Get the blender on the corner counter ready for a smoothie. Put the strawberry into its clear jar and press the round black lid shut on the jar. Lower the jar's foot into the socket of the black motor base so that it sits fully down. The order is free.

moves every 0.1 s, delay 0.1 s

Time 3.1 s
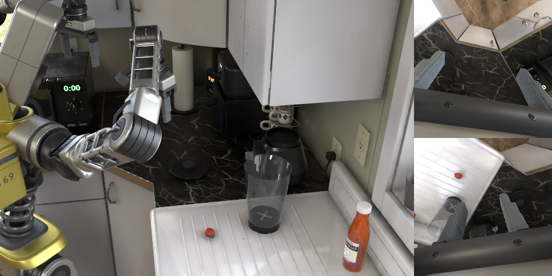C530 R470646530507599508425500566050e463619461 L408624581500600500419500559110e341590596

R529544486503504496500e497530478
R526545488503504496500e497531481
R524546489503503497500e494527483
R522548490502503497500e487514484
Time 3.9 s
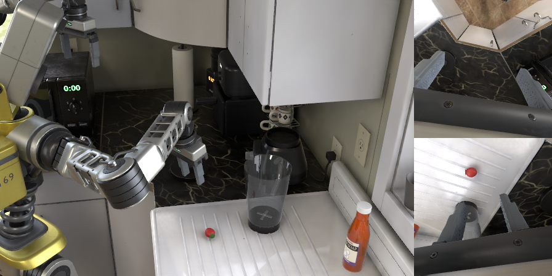C530 R491689522516598515431500573050e458637446 L408624581500600500419500559110e341591596

R512554494
R511553494501502499500
R510548495501502499500
R508538495501502499500
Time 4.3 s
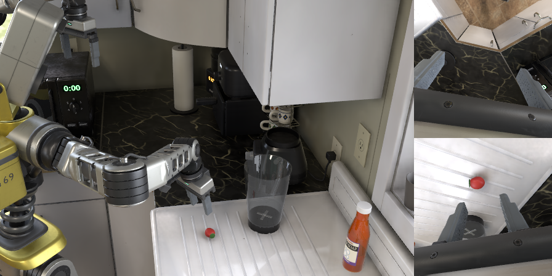C530 R496713519518597517433500574050e459637446 L408624581500600500419500559110e341591596

R505525497
R502510498
R500502499
hold
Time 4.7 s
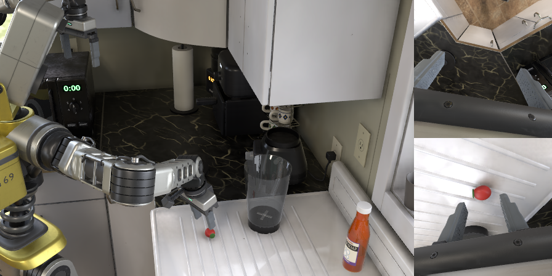C530 R498722518519597517434500575050e462639448 L408624581500600500419500559110e341591596

hold
R504513503500500499497
R507527505
R508531505500500500497
R507527505
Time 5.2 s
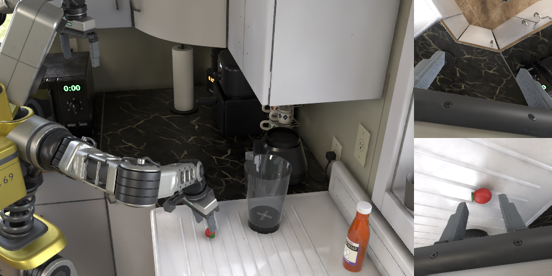C530 R499728519520597517434500575047e465641450 L408624581500600500419500559110e341591596

R504516503500500500497
hold
R500500500500500500497
hold
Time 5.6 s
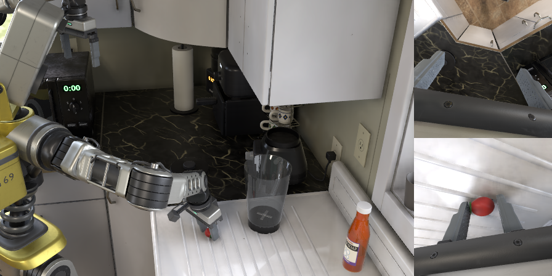C530 R501735521519597517434500575041e469645453 L408624581500600500419500559110e341591596

R500499500500500500497
hold
R500500500500500500497
hold
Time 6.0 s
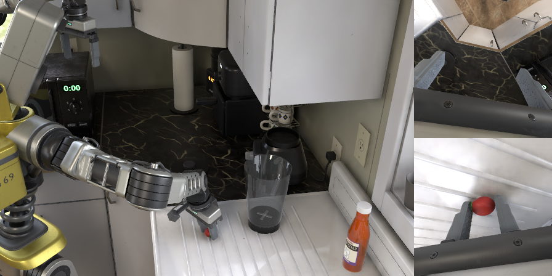C530 R501735521519597517434500575035e469645453 L408624581500600500419500559110e341591596

R500489500500501499500
R501470500501503498500
R502453500502506497497e482488488
R504444501502507496496
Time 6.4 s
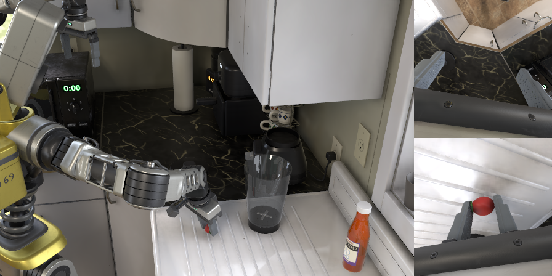C530 R501729521521596517436500577033e467643451 L408624581500600500419500559110e341591596

R509441503502508495508
R513441504502510495500
R518442505503511494500
R523443506503511494500
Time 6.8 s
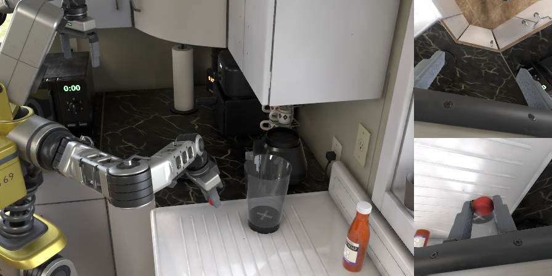C530 R505703522530594517446502584031e461639447 L408624581500600500419500559110e341590596

R531449509503512493500
R542459512503512493500e530520519
R551474515503512493500e538531528
R557490517503511493500
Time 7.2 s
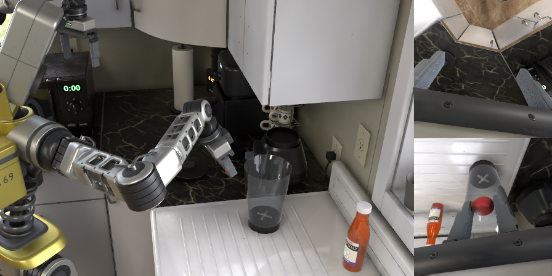C530 R518681526542590516462502592032e468644452 L408624581500600500419500559110e341590596

R554501517502509494500
R545505514501507496500
R530504509501504497500
R513502504
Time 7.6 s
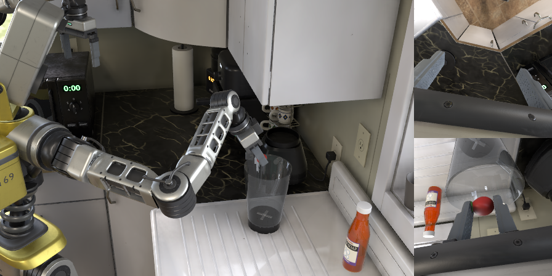C530 R540679534550586513475500597032e482661468 L408624581500600500419500559110e341590596

hold
hold
hold
hold
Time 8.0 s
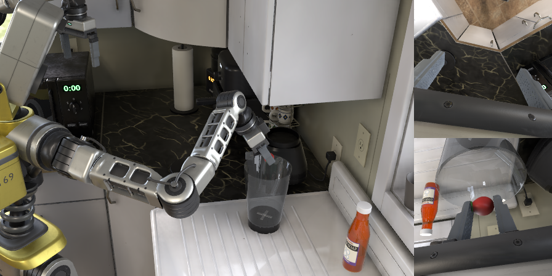C530 R543679535551585513476500597032e483663471 L408624581500600500419500559110e341590596

R501519501
R501536502
R501540502
R500535501500500500516
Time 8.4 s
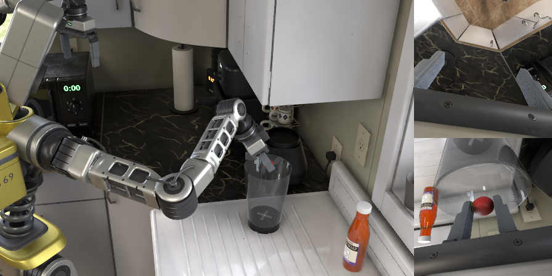C530 R544687535551585512476500597032e482662468 L408624581500600500419500559110e341590596

R499521501
hold
hold
hold
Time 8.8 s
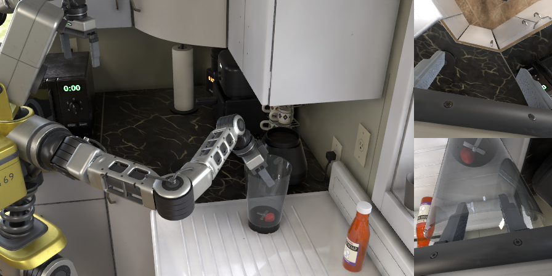C530 R543697536551585512476500597048e481661466 L408624581500600500419500559110e341590596

hold
hold
hold
hold
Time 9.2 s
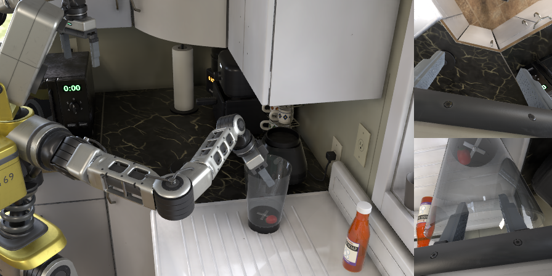C530 R543697536551585512476500597048e481661466 L408624581500600500419500559110e341590596

hold
R500482500
R500463501500501500527
R494456508500502500500
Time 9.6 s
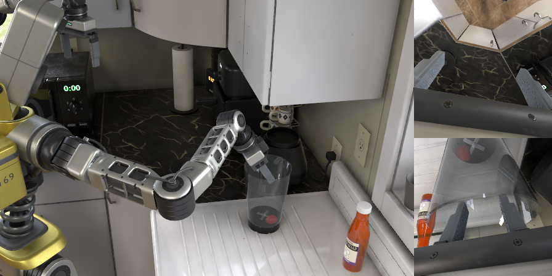C530 R544691535552585512477500597048e481661467 L408624581500600500419500559110e341590596

R487460518500504499500e515515531
R479475531500508499500
R472493542500510499500e516512546
R468503546500511498500e513502544
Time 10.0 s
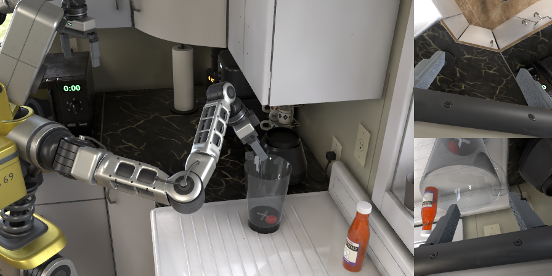C530 R536677545553585508485500599075e487667480 L408624581500600500419500559110e341590596

R468505545500511498500e510494540
R467510544500511499500e508489540
R467515543500511499500e505488540
R468519541500510499500e503486537
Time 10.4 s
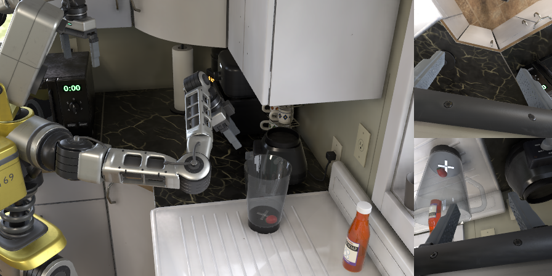C530 R521681565556583498502501600075e491666498 L408624581500600500419500559110e341591596

R467523539500510499500e501484537
R467527536500510499500e498487540
R468529536500509499500e495487541 Le500498499
R468531535500509499500e491486543 Le501499499
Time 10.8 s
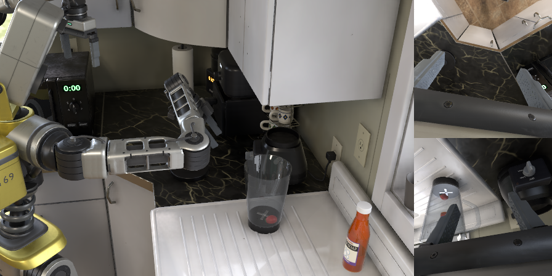C530 R506691581557582489517501598075e490660516 L408624581500600500419500559110e341590596

R468531534500509499500e487484546
R468531534500509500500e483484546
R468531534501509500500e478487548
R468531534501509499500e473494549
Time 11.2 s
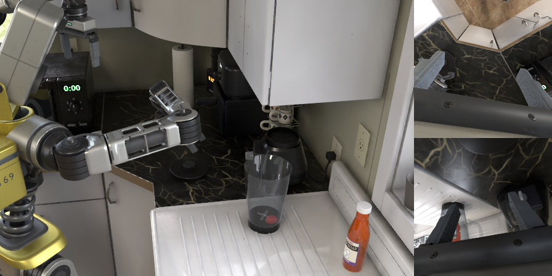C530 R491705596556581481531501595075e484653536 L408624581500600500419500559110e341590596

R469529533500509499500e470507547
R474524528500508499500e473515537
R480519521500505500500e478514527
R490511511501502500500
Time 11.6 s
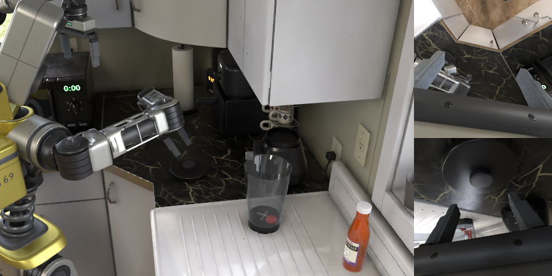C530 R478716609554580473544501590075e471655555 L408624582500600500419500559110e341590596

R497504503
R500500500
R500500500500500500500
hold
R500500500
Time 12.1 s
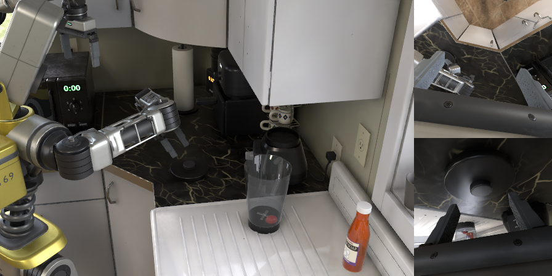C530 R477718611554580473544500590075e468657559 L408624581500600500419500559110e340590596

R502502499500500500485
R509512495
R516523490
R518526488
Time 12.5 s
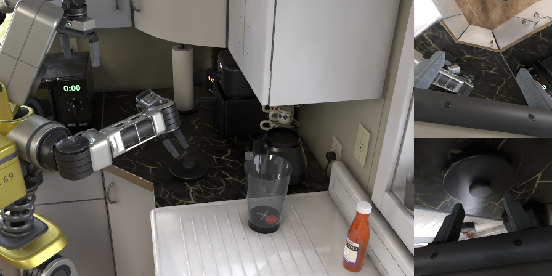C530 R478720610554580473545500590060e469658558 L408624581500600500419500559110e341590596

R516524490
R510514494
R503504498
R500500500
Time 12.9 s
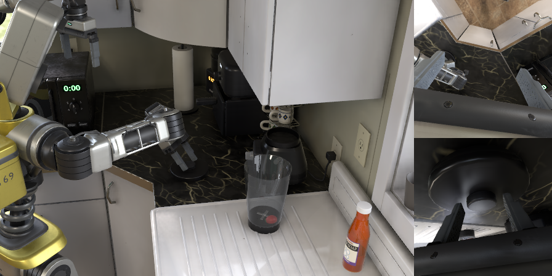C530 R485730606554580473545500589060e472662555 L408624581500600500419500559110e340590596

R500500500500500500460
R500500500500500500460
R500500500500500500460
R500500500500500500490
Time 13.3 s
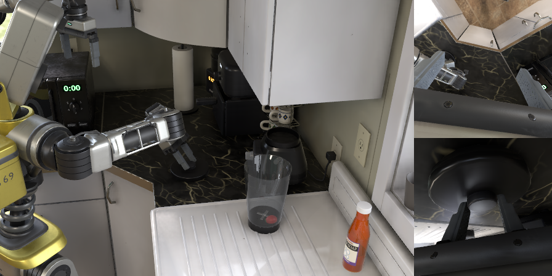C530 R485730606554580473545500590043e472662554 L408624581500600500419500559110e341590596

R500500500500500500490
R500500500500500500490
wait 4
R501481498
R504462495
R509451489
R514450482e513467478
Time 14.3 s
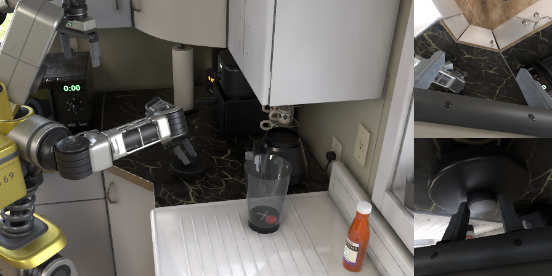C530 R486722605554580473544500590043e474658552 L408624582500600500419500559110e341590596

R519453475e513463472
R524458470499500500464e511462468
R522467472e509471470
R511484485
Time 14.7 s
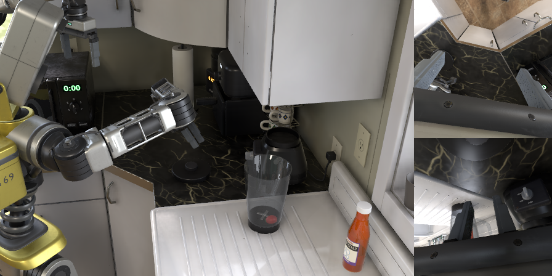C530 R494701595554580474544500590016e480642541 L408624581500600500419500559110e341590596

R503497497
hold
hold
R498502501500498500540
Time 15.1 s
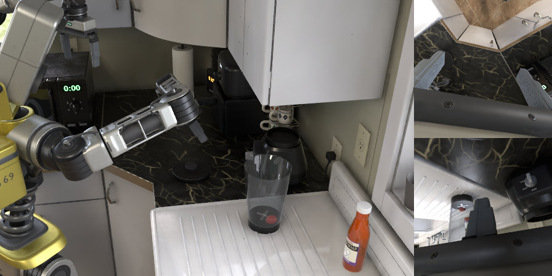C530 R497697591554580473544500590000e481639537 L408624582500600500419500559110e341590596

R489513508500491500540
R478526517500482500540
R471535523500475500536
R468537524500473500500
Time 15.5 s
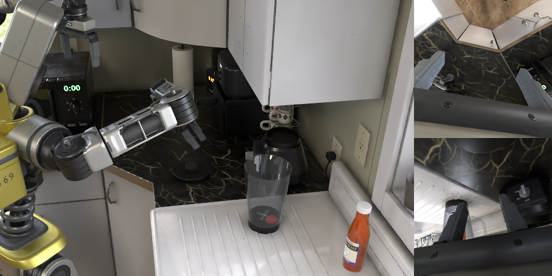C530 R492703595557580481531500595049e481641538 L408624581500600500419500559110e341590596

R471533521501476501500
R477525516501482501500
R488514509500490500500
hold
